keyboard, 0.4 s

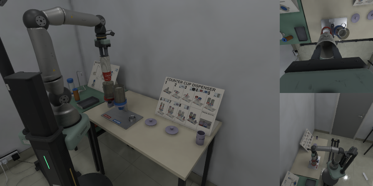R -252 247 1085, 0 100 0, 76 0 -65, 37. Base. Camera 700, -2 44 90, 100 5 0

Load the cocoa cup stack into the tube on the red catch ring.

> a1 f6 s2 z4
